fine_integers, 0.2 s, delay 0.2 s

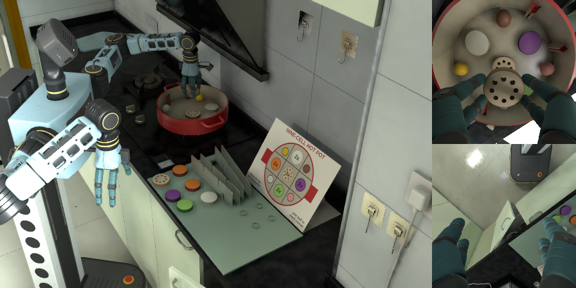R 329 -291 339, 0 0 -100, 0 100 0, 112, tips 19 -66 131, 19 66 131, -19 66 131, -19 -66 131. L 364 505 196, 0 1 -100, -7 -100 -1, 51, tips 19 33 131, 19 -34 131, -19 -34 131, -19 33 131. Base. Camera 784 -1273 1213, -14 80 -58, 98 18 0
32855,-29088,33856,6,-31415,-31,11170,1857,-6588,13114,1857,6572,13120,-1857,6572,13120,-1857,-6574,13120,36409,50533,19581,-31336,1040,-14,5130,1866,3333,13070,1857,-3417,13078,-1857,-3357,13099,-1857,3323,13072,0,0,0

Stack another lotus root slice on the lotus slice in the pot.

32845,-29090,33858,6,-31415,-41,11170,1856,-6583,13116,1857,6567,13122,-1857,6567,13122,-1857,-6567,13123,36431,50570,17309,-31337,1035,-17,4758,1867,3149,13115,1857,-3132,13132,-1857,-3086,13115,-1857,3152,13111,5,-10,1
